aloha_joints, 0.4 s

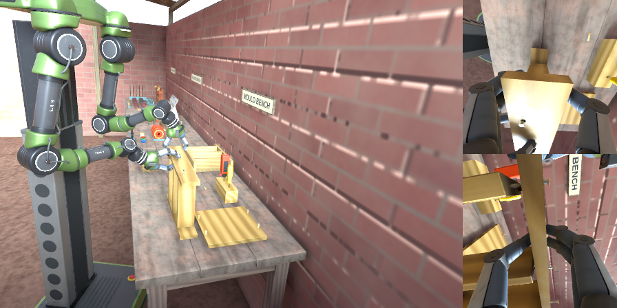R joints -59 -22 112 -35 -50 50, 407 77 269, 92 40 2, 0 -6 100, 12, tips 0 -15 144, 12 14 146, -12 14 146. L joints -14 -20 135 -23 -82 -147, 373 192 254, 0 0 -100, 92 39 0, 44, tips 0 30 143, 12 -31 145, -12 -31 145. Torso joints 749. Base. Camera 699 -1208 745, -3 95 -31, 100 6 8
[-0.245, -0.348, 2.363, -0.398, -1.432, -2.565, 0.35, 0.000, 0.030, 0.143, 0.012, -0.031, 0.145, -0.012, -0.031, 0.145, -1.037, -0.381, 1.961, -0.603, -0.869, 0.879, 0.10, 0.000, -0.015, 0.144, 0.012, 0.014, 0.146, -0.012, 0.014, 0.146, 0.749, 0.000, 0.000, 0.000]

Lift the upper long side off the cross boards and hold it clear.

[-0.244, -0.350, 2.365, -0.396, -1.429, -2.565, 0.23, 0.000, -0.001, 0.131, 0.012, -0.007, 0.139, -0.012, -0.006, 0.139, -1.038, -0.381, 1.961, -0.604, -0.870, 0.880, 0.00, 0.000, 0.015, 0.127, 0.012, -0.011, 0.133, -0.012, -0.010, 0.134, 0.749, 0.000, 0.000, 0.000]
